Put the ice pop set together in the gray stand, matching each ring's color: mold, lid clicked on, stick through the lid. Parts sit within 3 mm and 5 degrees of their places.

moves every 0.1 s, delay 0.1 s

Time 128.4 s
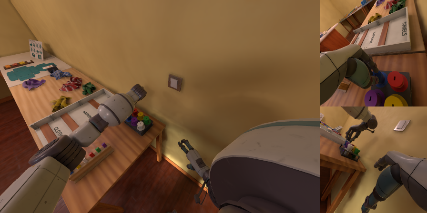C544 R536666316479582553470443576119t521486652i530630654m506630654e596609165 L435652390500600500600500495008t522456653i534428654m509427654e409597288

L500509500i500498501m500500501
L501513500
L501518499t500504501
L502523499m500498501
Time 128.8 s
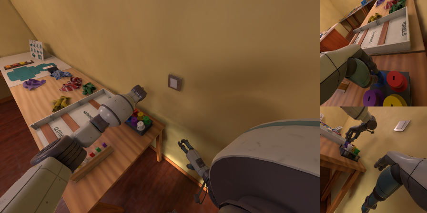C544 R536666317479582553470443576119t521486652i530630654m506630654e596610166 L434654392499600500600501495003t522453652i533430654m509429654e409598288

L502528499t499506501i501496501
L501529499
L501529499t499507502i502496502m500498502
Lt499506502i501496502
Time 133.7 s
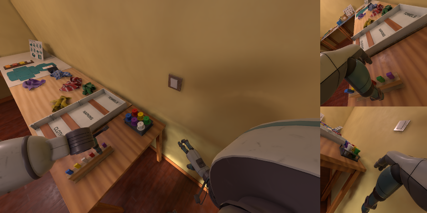C544 R536666316479582553470443576119t521486652i530630654m506630654e597609165 L401647321500600500584500445065t522499653i522381655m508446593e345559229

Lt500490500i500509500
Lt500489500i500510500
Lt500490500i500510500
L500499500t500490500i500510500
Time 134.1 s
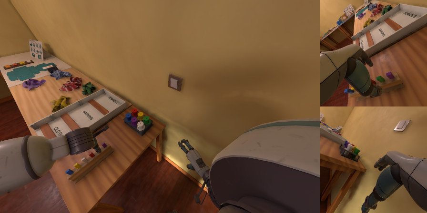C544 R536666316479582553470443576119t521486652i530630654m506630654e596609165 L401647321500600500584500446046t522486653i522394655m508446593e345559229

Lt500492500i500510500
Lt500492500i500510500
L500500500t500491500i501510500
Lt500491500
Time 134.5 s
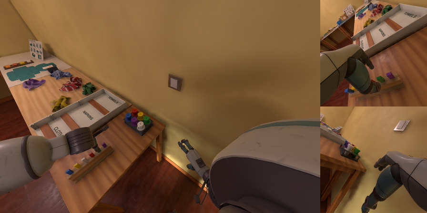C544 R536666316479582553470443576119t521486652i530630654m506630654e596609165 L401647321500600500584500446029t522475653i522406655m508446593e345559228

Lt500497500i501507500
Lt500497500i500506500
Lt500497499i500506499
Lt500500499i500502500
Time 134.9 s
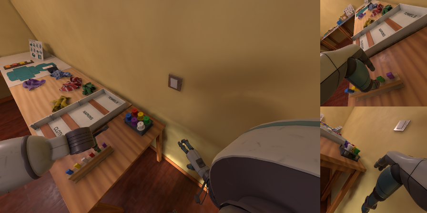C544 R536666316479582553470443576119t521486652i530630654m506630654e596609165 L401647321500600500584500446017t521469654i523416655m508446593e345559228

Lt500500499i500502500
L500504500500500501500t500500501i500499500
L502513501501500502500t500499501
L504521501i500502500
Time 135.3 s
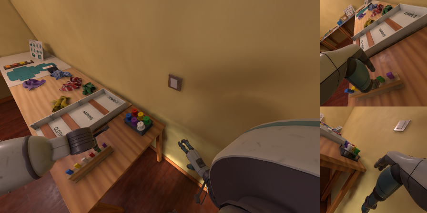C544 R536666316479582553470443576119t521486652i530630654m506630654e596609165 L401648321499600500584501446015t521467653i523418655m508446593e345560229

L503523500t500497500e504510506
L500519500t500495499i500504499m500500499
L500514500t500499500i500501500m500499500
L500509499t500497500i501504500m500500501
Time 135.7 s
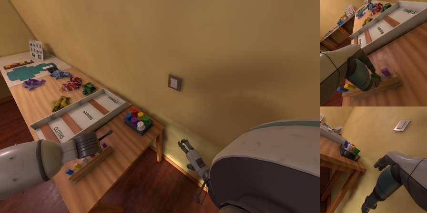C544 R536666316479582553470443576119t521486652i530630654m506630654e596609165 L401657322499600501584502446010t522464653i523421654m508446592e347564231

L500504500t499496500m500500501
Lt500495500i501505500
Lt500495500i500504500
Lt500496500i500504500
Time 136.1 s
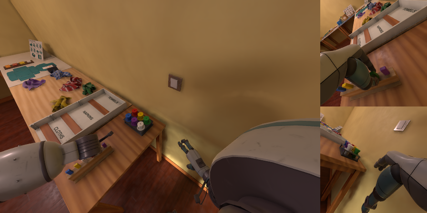C544 R536666316479582553470443576119t521486652i530630654m506630654e596609165 L401659322499600501584502446004t521460653i524425655m508446593e347566231

Lt500496500i500505500
Lt500495500i501505500
Lt501496499i501504499m500500499
Lt501491497i502509497m500500496
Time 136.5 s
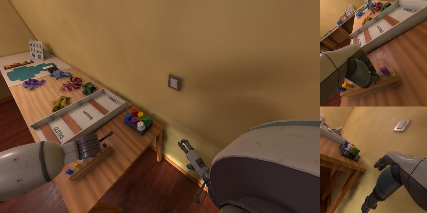C544 R536666316479582553470443576119t521486652i530630654m506630654e596609165 L401659322499600501584502446000t521457654i524428656m508446593e347566231

Lt501486495i502513495
Lm500500496
L500496500t501485495i502514495m500500496
L500486500m500500496
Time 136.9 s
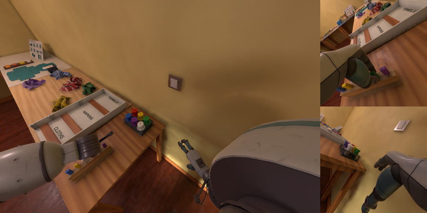C544 R536666316479582553470443576119t521486652i530630654m506630654e596609165 L401659322499600501584502446000t521455653i524429655m508446589e347566231

L500474500t502486496m500500496e497486499
L500462501e496479499
L503455503500502500500m500500496e496476499
L509452509499506500500e497474503
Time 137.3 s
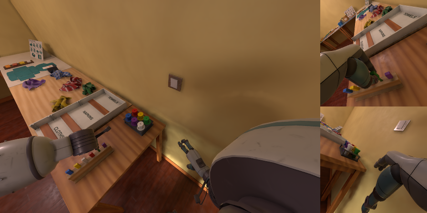C544 R536666316479582553470443576119t521486652i530630654m506630654e597609165 L402646322499600502584502445000t521455653i525429655m508445584e346560230

L515458516499511500500m500500496e500477510
L522474524500516500500e504484516
L526491528500518500500m500499498e506493520
L527498529500519500500e508496521
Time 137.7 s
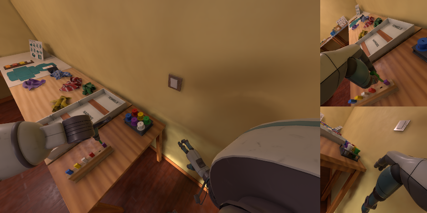C544 R536666316479582553470443576119t521486652i530630654m506630654e596609165 L409631330498600501572502431000t521455653i525429655m509445580e345551234

L526501528500519500500e508498520
L526501529501519499500e508498519
L527503528500519499500e509499519
L527502528500519499500e509498519
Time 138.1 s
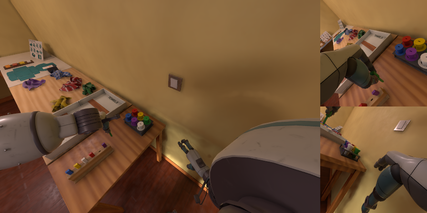C544 R536666316479582553470443576119t521486652i530630654m506630654e596609165 L421632342499600501550502413000t521455653i525429655m509444579e349549243

L527501529501519499500e510498520
L527504528501519499500e510499520
L526502528501519499500e511498520
L526501529501519499500e513497521
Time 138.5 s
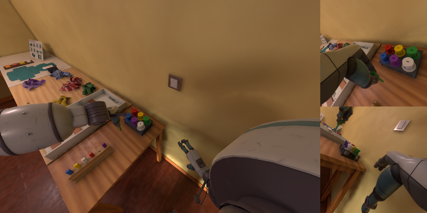C544 R536666316479582553470443576119t521486652i530630654m506630654e596609165 L432632354499600501524502403000t521455653i525429655m509444579e354548253

L527502529501519499500e514497522
L527502529501519499500e515496523
L527503528500519499500
L526502529500519499500
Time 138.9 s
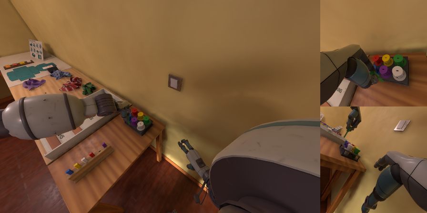C544 R536666316479582553470443576119t521486652i530630654m506630654e596609165 L444633367500600502495502400000t521455653i525429655m509444579e360546263

L526502529501519499500
L526502529501519499500e522492526
L526502528501519500500e524490527
L524501526501517500500e524492525
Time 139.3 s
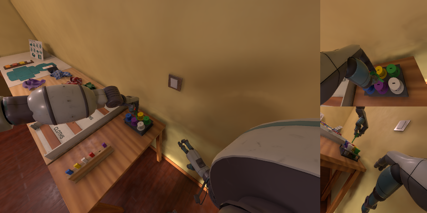C544 R536666316479582553470443576119t521486652i530630654m506630654e596609165 L455633379500600502467502405000t521455653i525429655m509444579e369543274

L520503521500514499500
L514501516500510499500
L508500510500506499500
L503500504500503500500
